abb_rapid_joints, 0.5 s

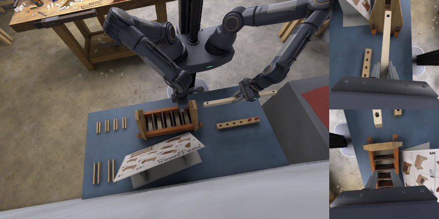R joints 24 37 42 105 -51 63 -45, 449 -177 220, 0 0 -100, 100 -1 0, 38. L joints 42 51 54 107 -42 46 -59, 447 119 178, 0 -50 -86, -100 1 0, 20. Torso joints 589. Base. Camera 794 -241 947, -43 -3 -90, 15 98 -10
T_ROB_R: MoveAbsJ [23.6,37.1,42.2,105.2,-50.7,63.1,-45.2], vmax, fine, tool0;
T_ROB_R: g_MoveTo 37.8;
T_ROB_L: MoveAbsJ [42.0,50.5,54.0,107.2,-41.7,45.9,-59.3], vmax, fine, tool0;
T_ROB_L: g_MoveTo 19.6;
Set_torso [589.4];
Set_base [0.0,0.0,0.0];

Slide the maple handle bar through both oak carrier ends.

T_ROB_L: MoveAbsJ [36.3,51.3,51.8,107.1,-42.9,43.3,-54.4], vmax, fine, tool0;
T_ROB_L: g_MoveTo 0.0;
